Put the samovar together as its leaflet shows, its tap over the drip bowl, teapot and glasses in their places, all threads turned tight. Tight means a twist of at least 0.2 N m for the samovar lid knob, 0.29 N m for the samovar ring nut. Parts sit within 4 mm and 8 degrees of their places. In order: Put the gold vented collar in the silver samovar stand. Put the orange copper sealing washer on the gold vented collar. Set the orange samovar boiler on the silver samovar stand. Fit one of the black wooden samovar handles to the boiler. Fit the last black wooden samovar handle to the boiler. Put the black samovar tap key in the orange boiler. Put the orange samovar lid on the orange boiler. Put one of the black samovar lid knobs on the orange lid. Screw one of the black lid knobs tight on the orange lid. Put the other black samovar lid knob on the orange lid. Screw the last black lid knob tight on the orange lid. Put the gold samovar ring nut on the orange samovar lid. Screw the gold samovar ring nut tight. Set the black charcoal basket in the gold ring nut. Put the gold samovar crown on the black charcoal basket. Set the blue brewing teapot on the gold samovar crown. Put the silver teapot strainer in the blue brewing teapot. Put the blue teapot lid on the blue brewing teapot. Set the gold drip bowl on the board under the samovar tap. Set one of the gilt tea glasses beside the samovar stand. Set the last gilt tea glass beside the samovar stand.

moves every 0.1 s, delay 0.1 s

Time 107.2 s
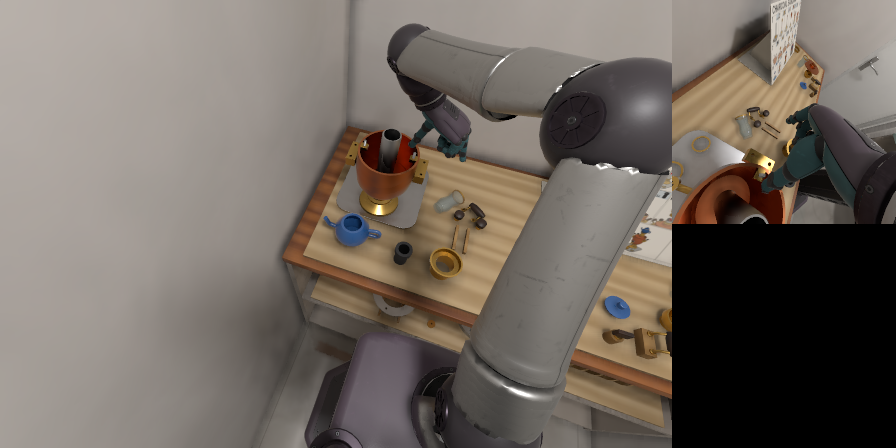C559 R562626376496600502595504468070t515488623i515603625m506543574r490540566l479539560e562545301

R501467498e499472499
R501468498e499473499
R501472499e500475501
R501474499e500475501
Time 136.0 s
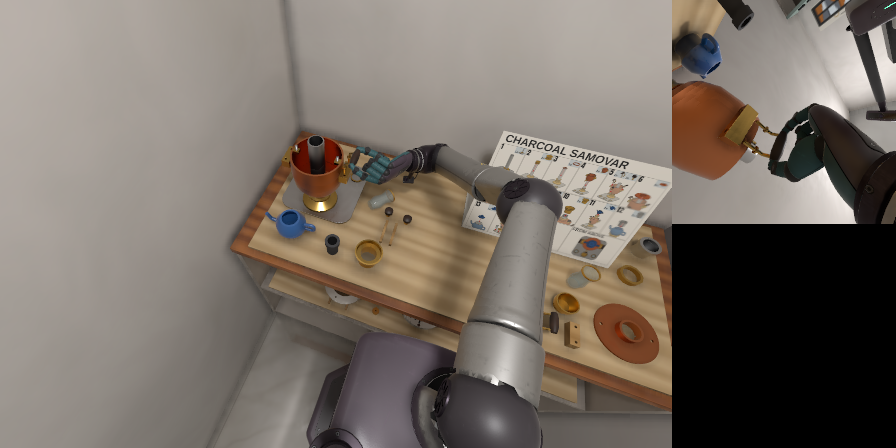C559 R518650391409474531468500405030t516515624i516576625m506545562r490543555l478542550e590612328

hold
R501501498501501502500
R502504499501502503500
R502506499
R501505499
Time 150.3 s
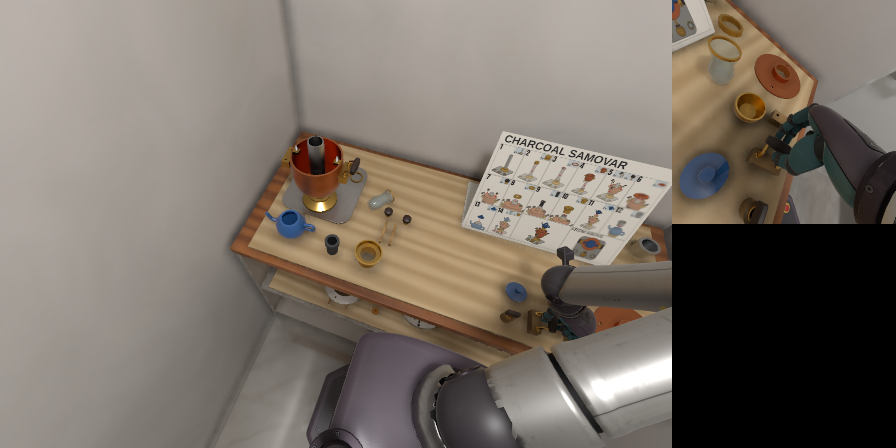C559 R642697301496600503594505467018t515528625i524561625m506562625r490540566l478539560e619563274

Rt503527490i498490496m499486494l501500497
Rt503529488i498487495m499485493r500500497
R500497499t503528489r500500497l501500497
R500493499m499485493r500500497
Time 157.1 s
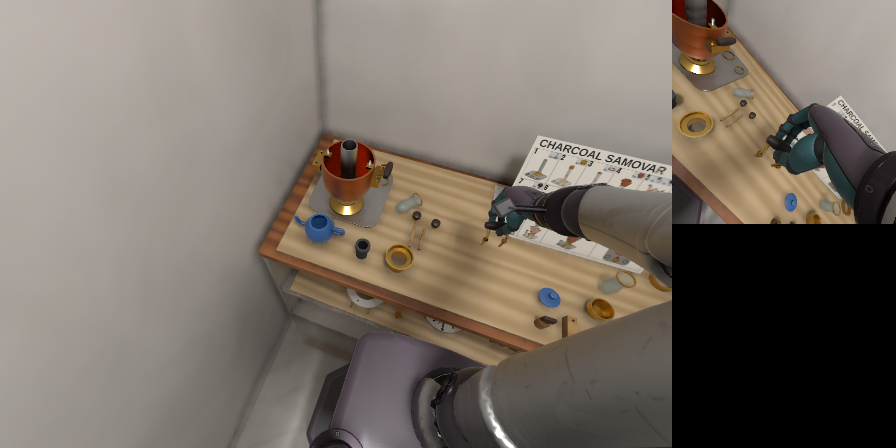C559 R591639337499600496500504600014t514532624i524561625m505560625r490543556l478541551e560527258

R468466514500456500500
R463469516500456501500t501526490i497487495m501484492
R459473517500456501500
R455475519500456501500
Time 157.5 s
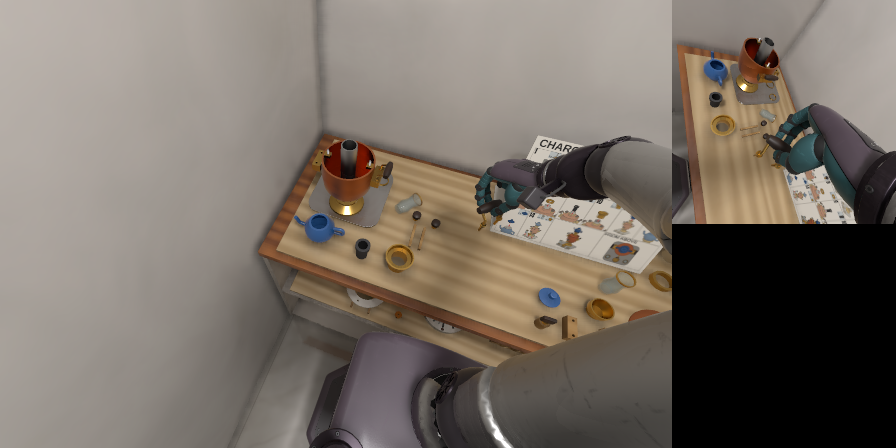C559 R581627342502600496451505587014t514532624i523561625m505560625r490543556l478541551e559527258

R450476522500457501500
R444476525500458501500
R438477528500464501500
R434477531500474501500
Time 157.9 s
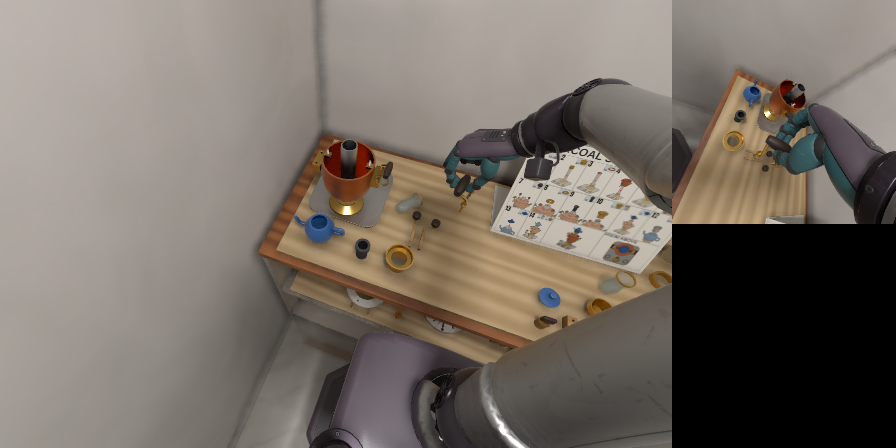C559 R565619349503600497415505552014t514531624i522560625m508560625r490543556l478541551e563528264

R432478533500485501500
R432479535
R432482538
R434486542
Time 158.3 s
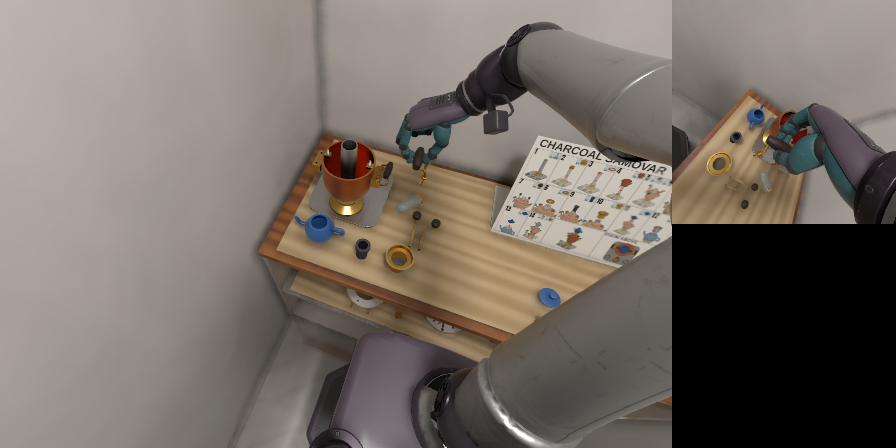C559 R542612360504600497405504530014t514531624i522560625m508560625r490543556l478541551e563530273

R436494546
R438503549
R441513550i499489496
R445521551
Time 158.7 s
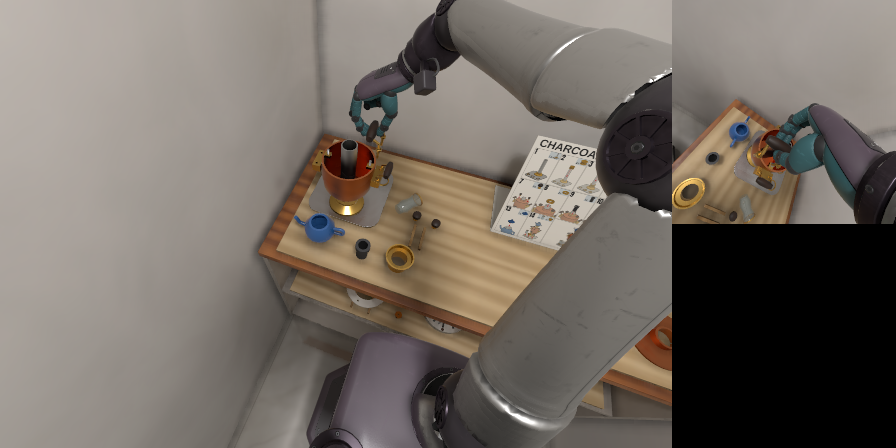C559 R520609375503600497405504530014t514531624i522560625m508560625r490543556l478541551e561535287

R448530550502500500500
R452538549e472542554
R456546545
R461553541
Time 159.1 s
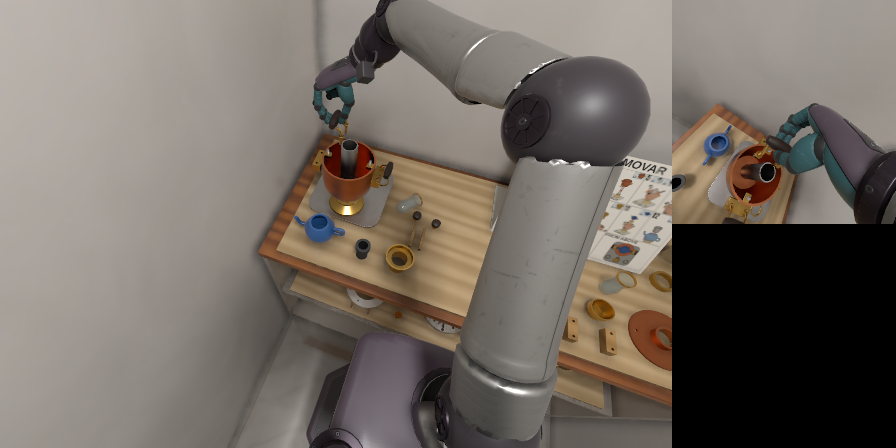C559 R502618392504600497405504530014t514531624i522560625m508560625r490543556l478541551e554547306

R468558534
R477560526
R486556517
R493546509
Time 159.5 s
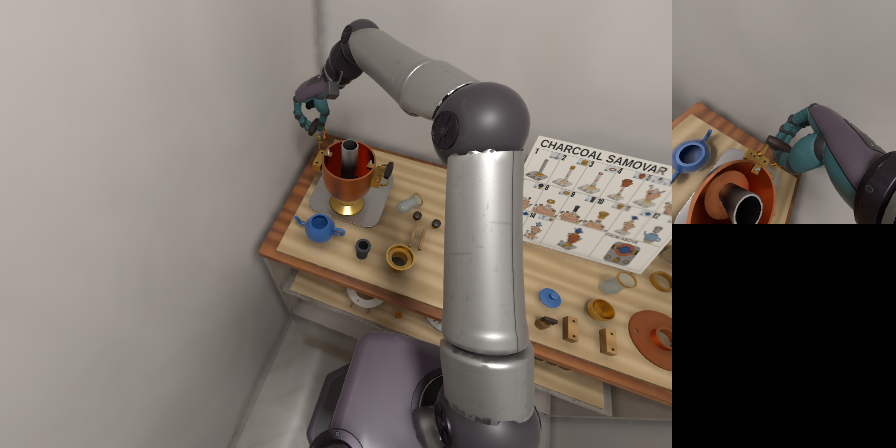C559 R489637404504600498405504530014t514531624i522560625m508560625r490543556l478541551e545563320

R498532503
R500517500
hold
hold
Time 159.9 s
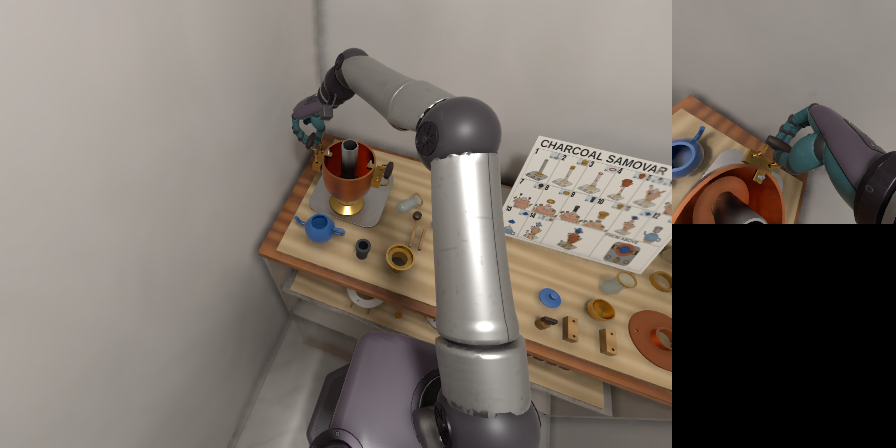C559 R487650407503600498405504530014t514531624i522560625m508560625r490543556l478541551e544570324

hold
hold
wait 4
R502498498t502527489i499489496m498483491
hold
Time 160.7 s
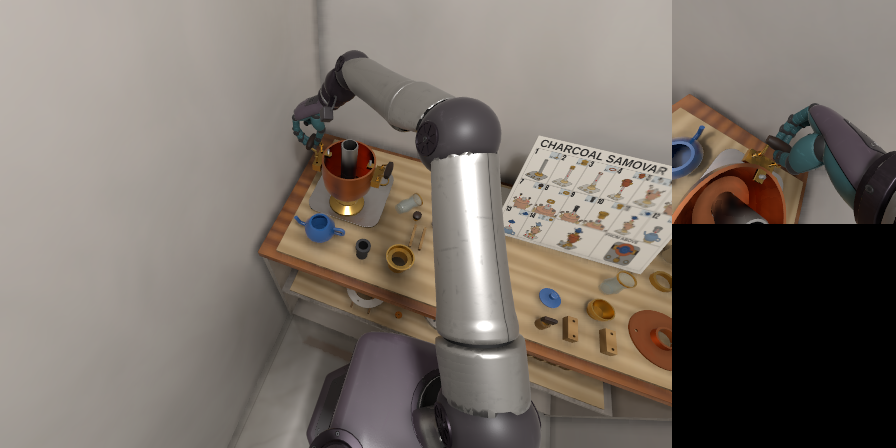C559 R487650407503600499405504530014t514531624i522560625m508560625r490543556l478541551e544570324

hold
hold
Rt503527490i499491497
hold
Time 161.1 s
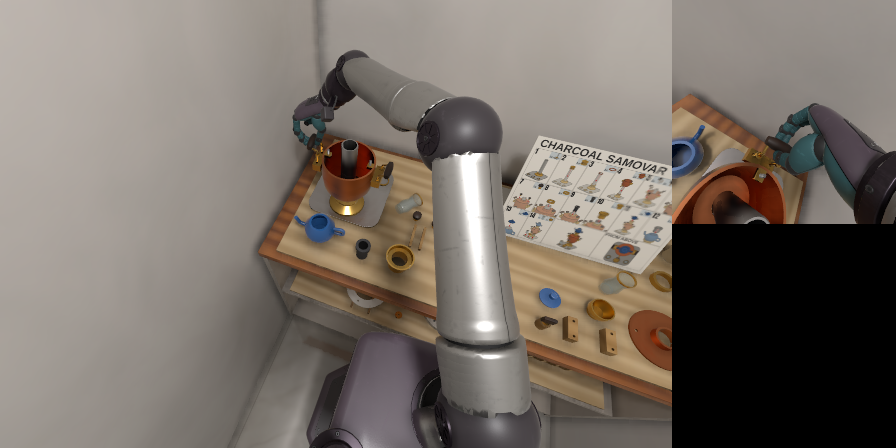C559 R488650407503600499405504530014t514531624i523559624m510560625r490543556l478541551e544570324

hold
hold
hold
Rt503528489i498492497m495483491
hold
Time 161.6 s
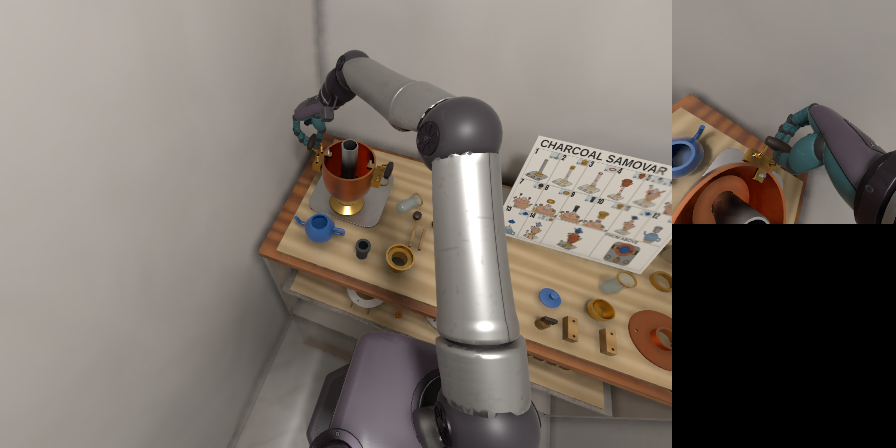C559 R488650407503600499405504530014t515531624i524559624m510560625r490543556l478541551e544570324

hold
R499499499500503497500
R498500500499507495500i499490496m501486492
R497501500499508494500
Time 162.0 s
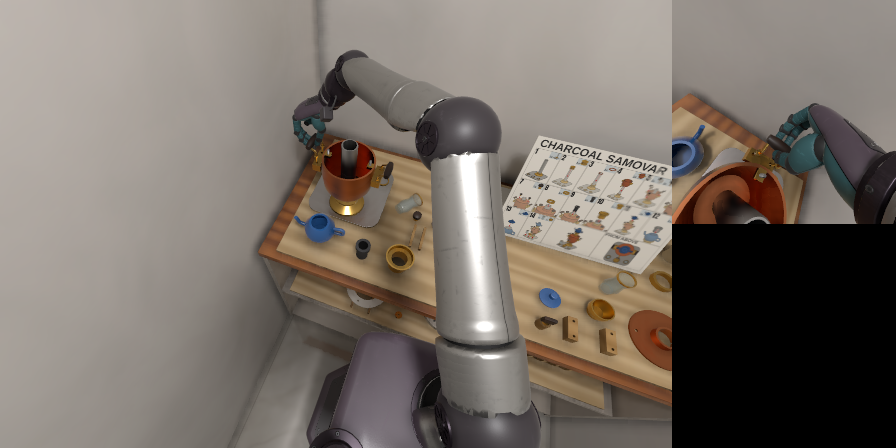C559 R488650407505600498405505532014t516531624i523561625m504558624r490543556l478541551e544570324

R498502500500507495500
hold
hold
R500499499500501499500
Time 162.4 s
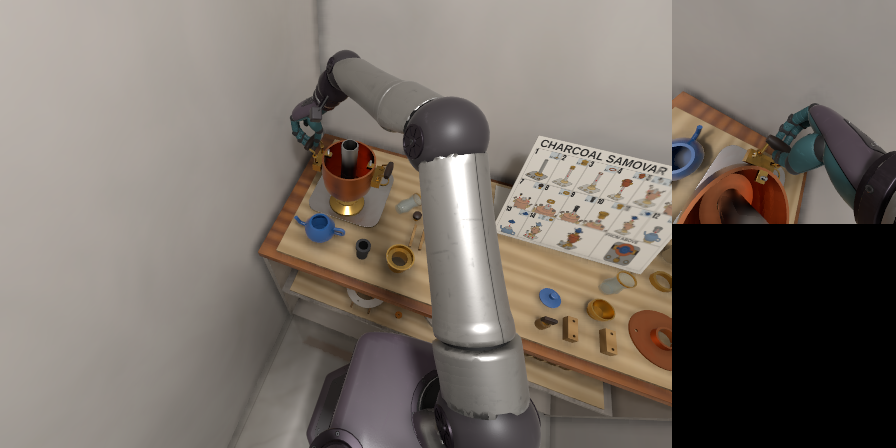C559 R487651407510599497408510538014t516531624i523560624m506559624r490543556l478541551e540569323

hold
hold
R501499498
Rt501528489i499490497m499486493
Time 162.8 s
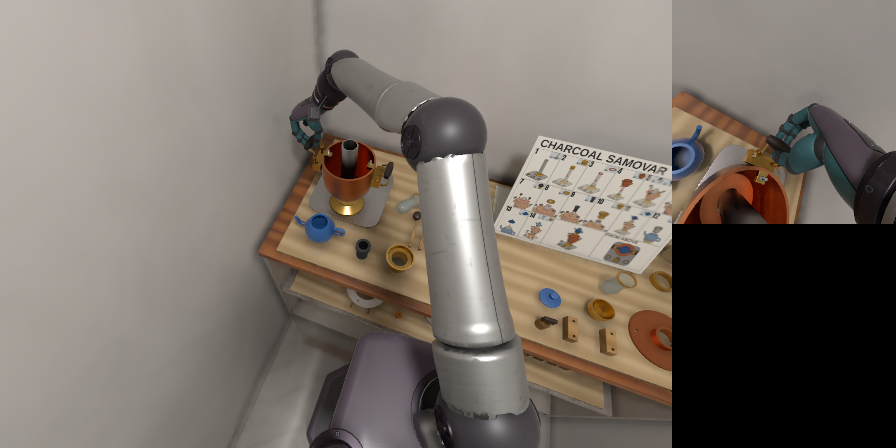C559 R487651407511599497409511539014t516531624i523560624m506559624r490543556l478541551e539569323

hold
hold
hold
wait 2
R500499499498495500500t500528489m501486493
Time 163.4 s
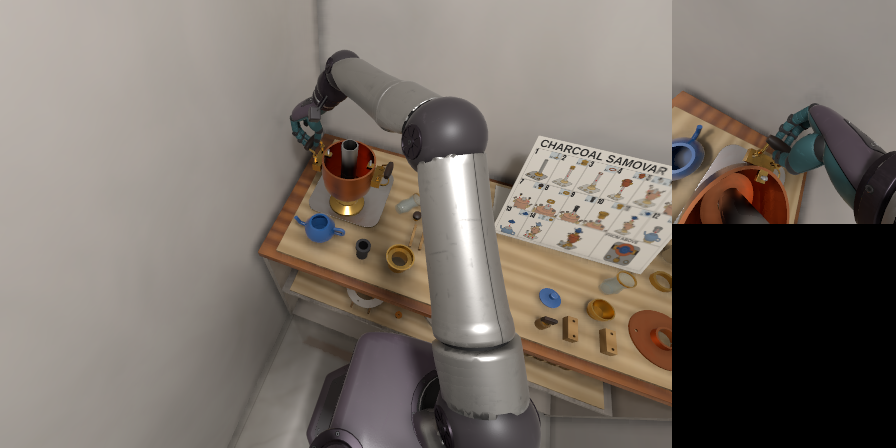C559 R487651407511599497409511539014t515531624i523561625m504558624r490543556l478541551e539569323

R500499499495491500500
R500500500493488500500
R500501500493488500500
R500500499495491500500
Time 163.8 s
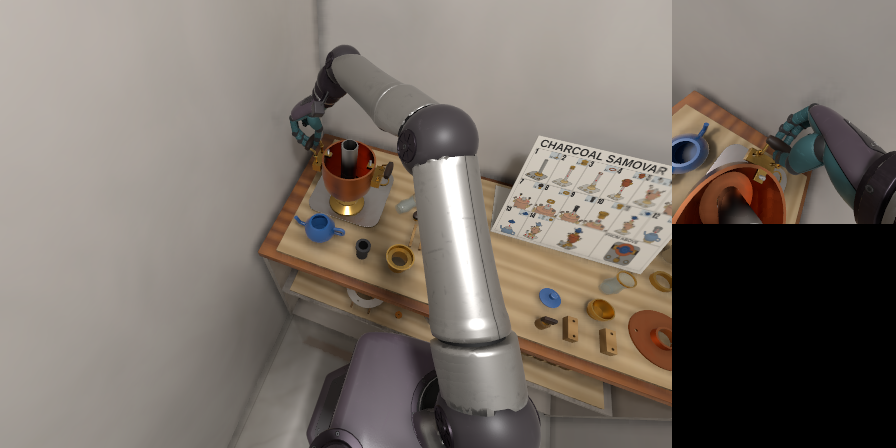C559 R487651407511599493405513529014t515531624i523560625m505559624r490543556l478541551e539573325

hold
hold
hold
hold
R501500498501502500500
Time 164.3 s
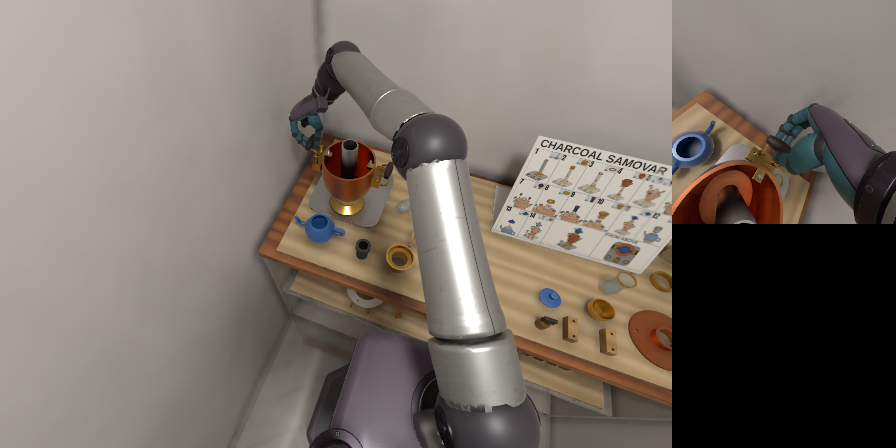C559 R487651407512599490404514523014t515531624i523560625m505559624r490543556l478541551e538579328

R502501497502504500500
R502502497
R502503497502503501500
hold
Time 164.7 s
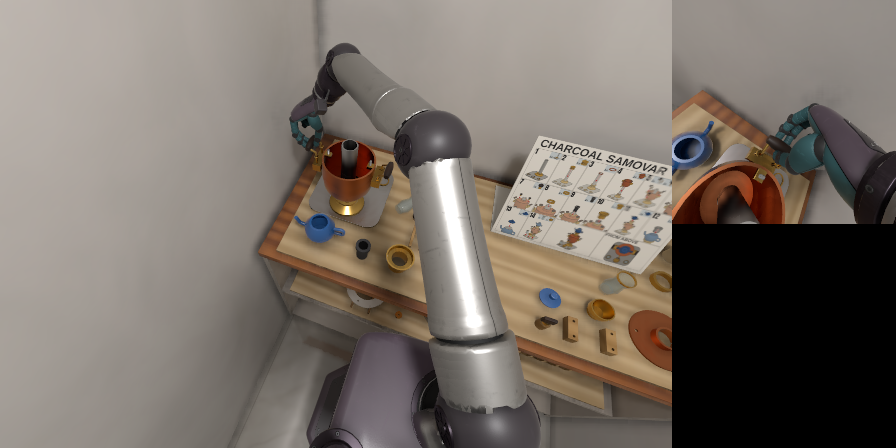C559 R487652407512599491404514526014t515531624i523560625m505559624r490543556l478541551e539577327

hold
hold
hold
hold
hold
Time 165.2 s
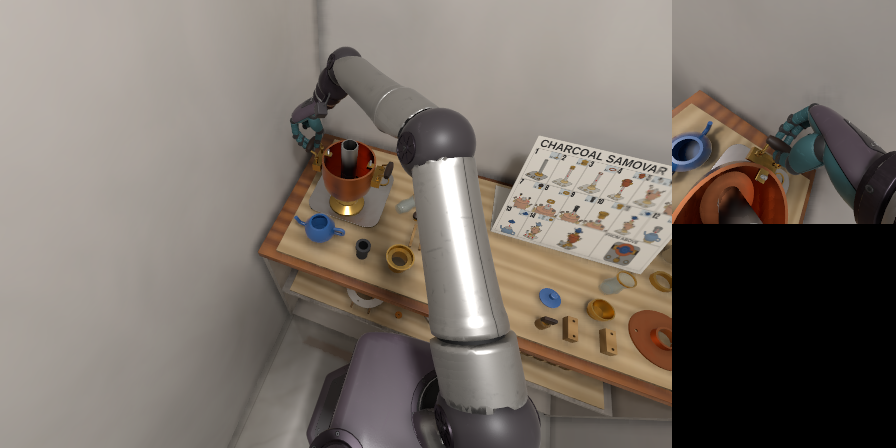C559 R487653407511599492405513527014t515531624i523560625m505559624r490543556l478541551e539576327

hold
R501502498
R501506499
R501509499
R501509499
R500508498
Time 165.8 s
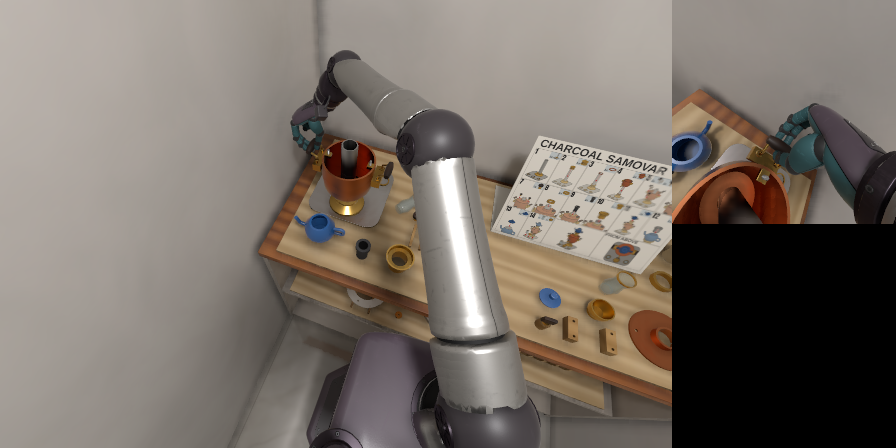C559 R487655407511599492405513527014t515531624i523560625m505559624r490543556l478541551e539576327

R500506498
R500504498
Rt500528489m500486494
hold
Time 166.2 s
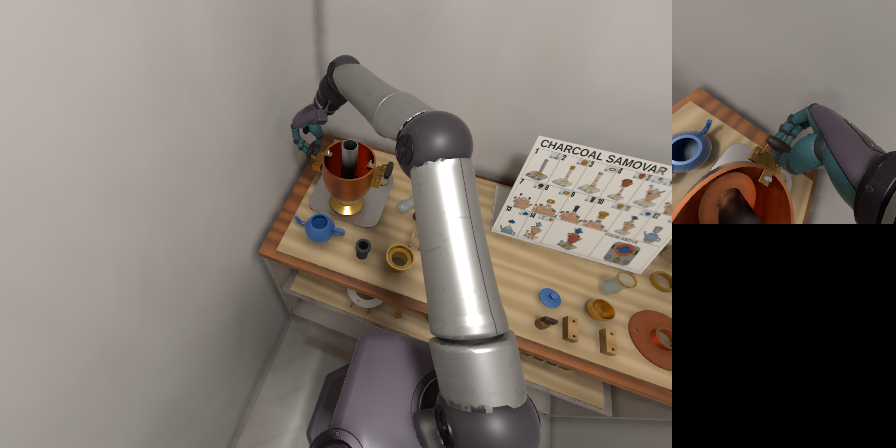C559 R487657407511599492405513527014t515531624i523560625m505559624r490543556l478541551e539577327

hold
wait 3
Rt500515496i499495499m500492497
Rt499500500i500499500m500499500
Rt500498500i500502500m500502500
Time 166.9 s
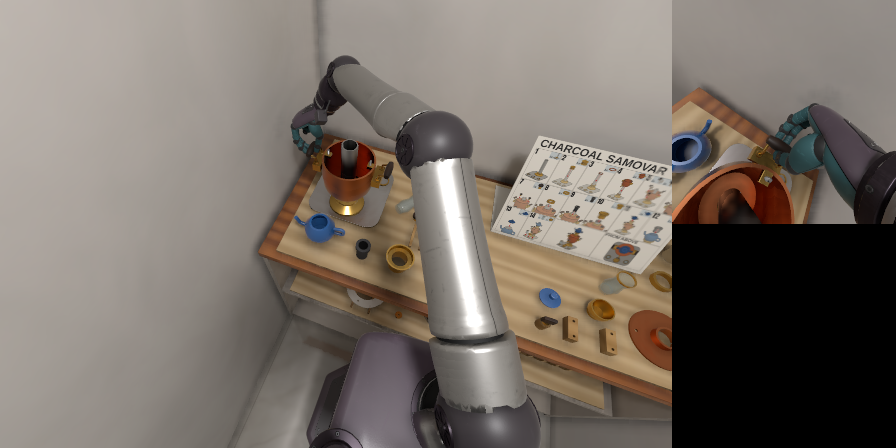C559 R487657407511599492405513527015t514530624i523561625m506560625r490543556l478541551e539577327

Rt500496500i500504500m500504500
Rt500494500i500509500m500509500r500499502l500499501
Rt500494499i500508500m500509500r500500504l501497503
Rt501497500i500504500m500506500r500499503l501498505
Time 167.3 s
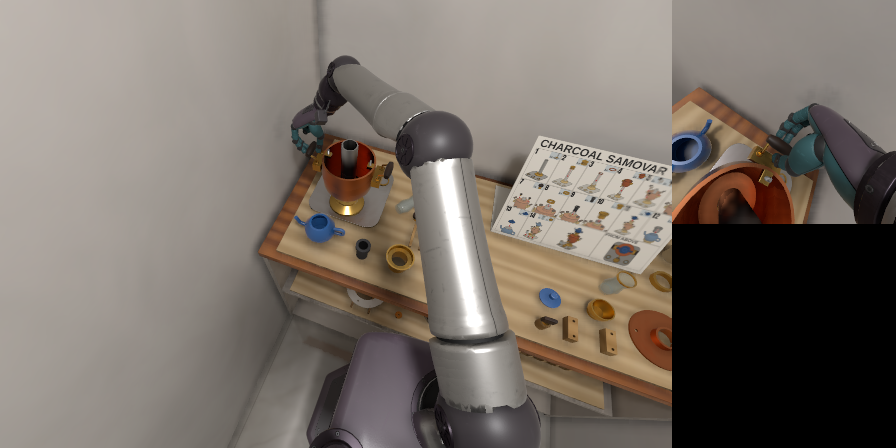C559 R487657407511599492405513527026t514525625i523567625m506566625r490542557l478541552e539578327

Rt501500500i500501500m500502500r500498506
R501495499r500498505
R501487499r500500503l500500502
R500481499r500500502l500500502
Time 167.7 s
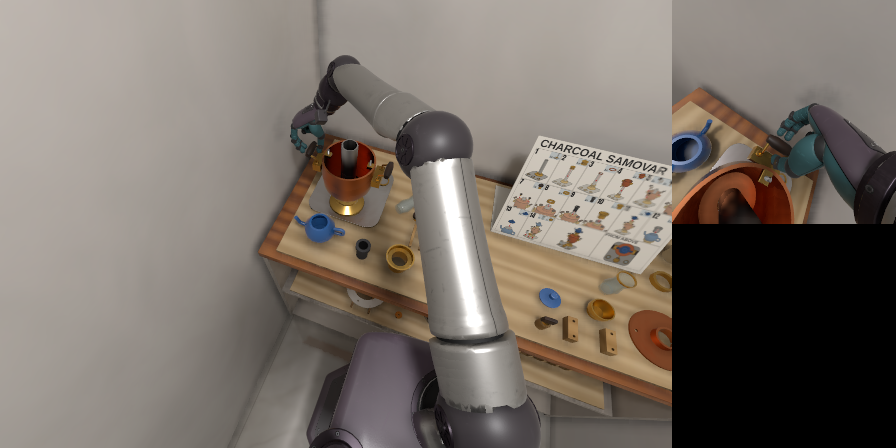C559 R487657407511599492405513527031t515524625i523569625m506570625r490540563l479539556e539577327

R500477498r500500502
R500481498l501500502
R500487499
Rr500500501
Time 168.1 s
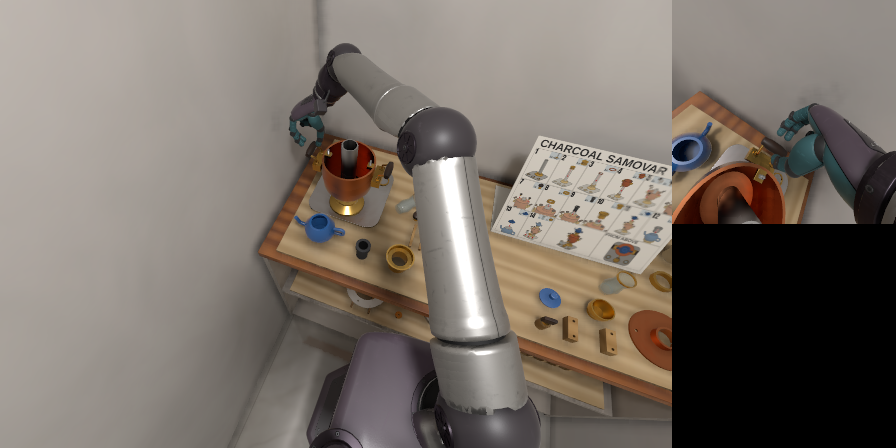C559 R487650407511599492405513527030t515524625i523569625m506570625r490541565l479539558e539575326

Rl500500501
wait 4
Rt500499500i500502501m500499500
Rt500492501i499511502m500492496
Rt500479502i497523502m499481479
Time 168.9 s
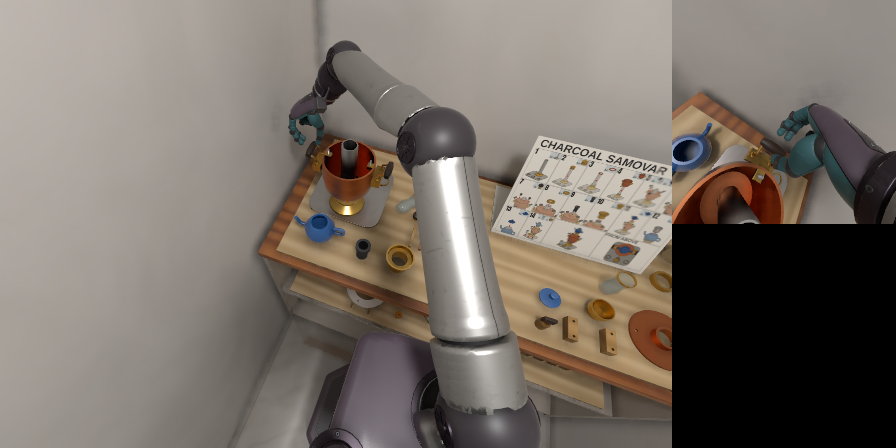C559 R487650407511599492405513527031t515524625i524571626m506569625r490541566l479539560e539575326

Rt500470499i494528499m500475460
Rt500472497i493525496m500483457
Rm501493474
Rt500491498i497507498m501500487
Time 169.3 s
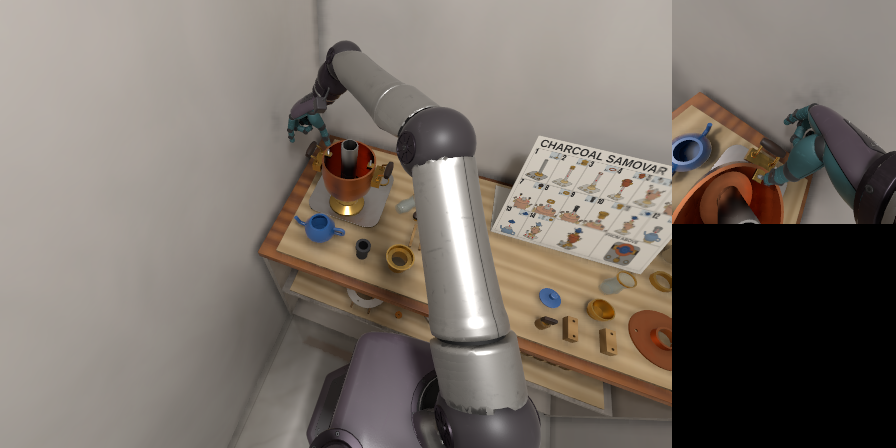C559 R487650407511599492405513527064t515493624i517601625m506544582r490541566l479539560e539575326

hold
hold
hold
R502489495t500502501i500496501
R505478490t500512502i500483502
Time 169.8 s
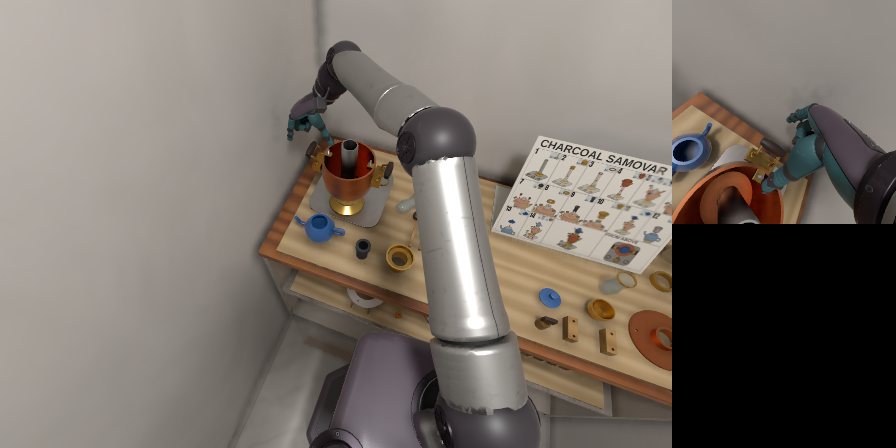C559 R487650407511599492405513527072t515487623i515605624m506544575r490541566l479539560e539575326

R513465481
R523460471t500513501i500487500
R537465460500501500500t500508500i500490500
R548475451501502501500i500489500e531444457
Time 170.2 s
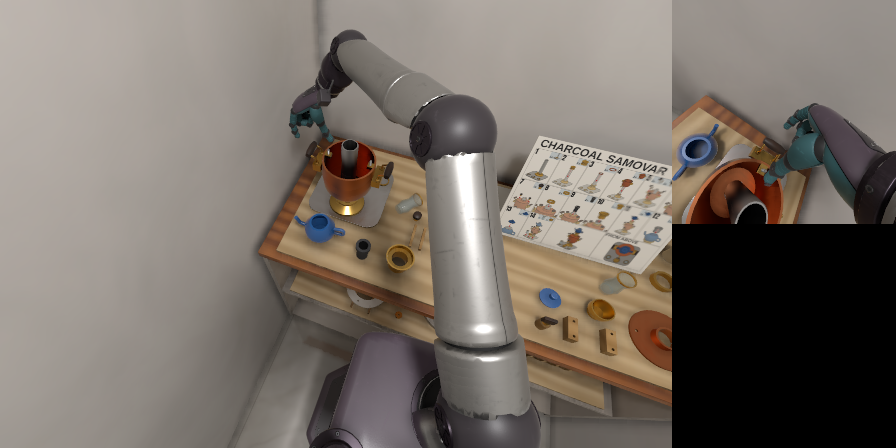C559 R490641402511599492405512527052t515499626i515589626m506544575r490541566l479539560e543566321

R556489447501503501500t500503498i500495500
R560499446502503501500t500508500i500496500
R561507447501504500500t500511500i500497500
R562511449502504500500t500501500i500498500
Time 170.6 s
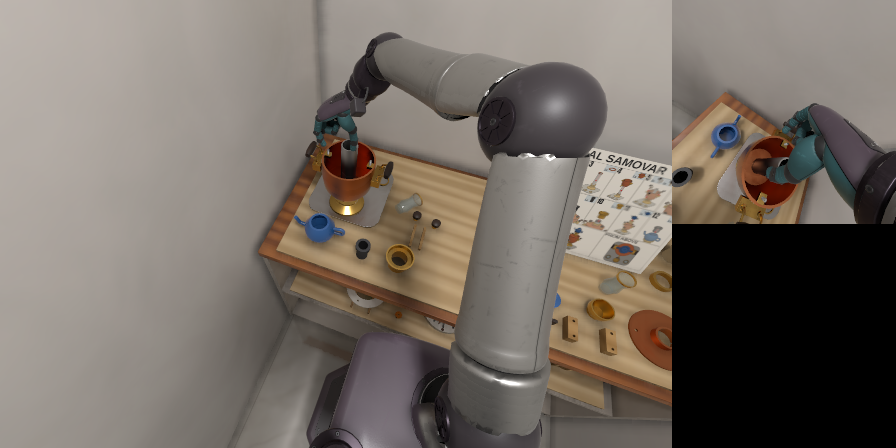C559 R507635387509599494405511530041t515506624i515580626m506544575r490541566l479539560e554547307

R563513451502504500500t500505500i500491499m500499498r500500499l500500499
R564514452502504501500i500499500m500500499r500499500l501500500
R565515454502504501500t500503500
R566515455502505501500t500503499l500500501
